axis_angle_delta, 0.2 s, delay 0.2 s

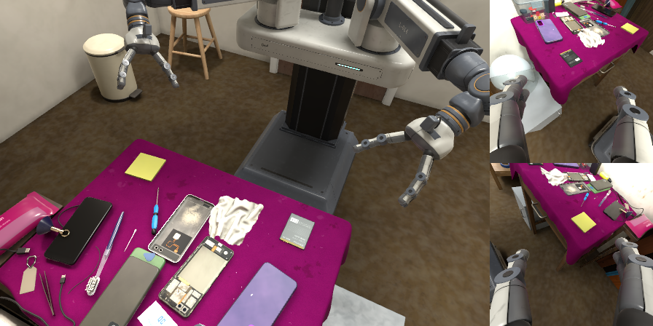R 534 -344 120, 59 51 -62, 78 -54 31, 126, tips 0 -75 146, 12 74 147, -12 74 147. L 569 289 121, 59 -52 -62, -63 -78 6, 126, tips 0 75 145, 12 -74 147, -12 -74 147. Camera 1089 215 629, -60 -28 -75, -44 90 2

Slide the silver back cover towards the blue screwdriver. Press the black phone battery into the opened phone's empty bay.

right position: 0.5 0.6 -0.1; rotation: -0.72 -0.06 0.69 4.3; gripper: 11.4; thumb: 0.0 1.2 0.0; index: 0.0 -1.2 0.0; middle: 0.0 -1.2 0.0
left position: 0.6 -0.3 -0.2; rotation: 0.36 0.76 0.54 4.7; gripper: 11.4; thumb: 0.0 -1.2 0.0; index: 0.0 1.2 0.0; middle: 0.0 1.2 0.0
